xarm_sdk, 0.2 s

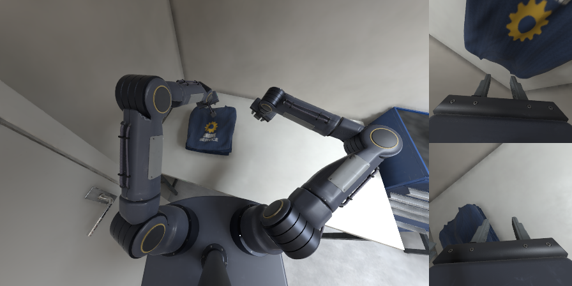R 572 -230 1030, 47 -6 -88, -60 -75 -27, 50. L 672 24 1014, 57 -13 -81, -22 93 -30, 43. Base. Head 0 57. Camera 44 -1 1587, 54 0 -84, 0 -100 0
right.set_servo_cartesian([571.5, -230.1, 1029.7, -163.1, -23.2, -45.3])
right.set_gripper_position(388)
left.set_servo_cartesian([671.8, 23.9, 1014.1, -160.0, 29.9, -156.3])
left.set_gripper_position(332)
base.move(0.0, 0.0, 0.0)
head.move(0.0, 57.3)

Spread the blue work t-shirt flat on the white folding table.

right.set_servo_cartesian([588.7, -235.0, 1025.9, -165.1, -26.2, -39.2])
right.set_gripper_position(411)
left.set_servo_cartesian([690.3, 7.6, 1004.7, -162.3, 33.1, -163.3])
base.move(0.2, -0.1, 0.0)
